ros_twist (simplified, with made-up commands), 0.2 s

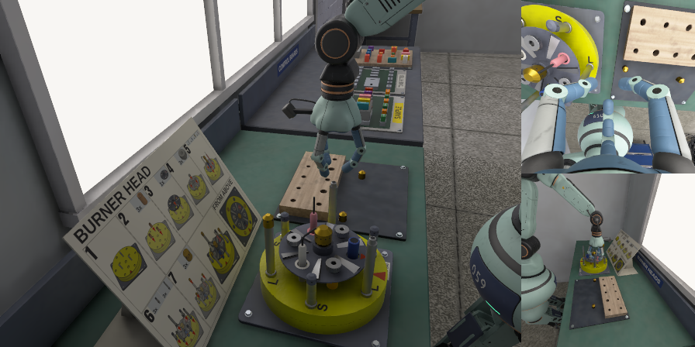R 351 -164 1039, 1 0 -100, -75 -67 -1, 36, tips 0 -26 147, 22 13 146, -22 13 146. Base. Camera 542 529 1448, -5 -86 -51, -99 9 -5

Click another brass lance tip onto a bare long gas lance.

twist: {linear: {x: -0.097, y: -0.100, z: -0.150}, angular: {x: 0.00, y: 0.01, z: -0.36}}
gripper: {position: 0.036}
thumb: {thumb_x: 0.000, thumb_y: 0.000, thumb_z: 0.000}
index: {index_x: 0.000, index_y: 0.000, index_z: 0.000}
middle: {middle_x: 0.000, middle_y: 0.000, middle_z: 0.000}
cmd_vel: {linear: {x: 0.000, y: 0.000}, angular: {z: 0.00}}
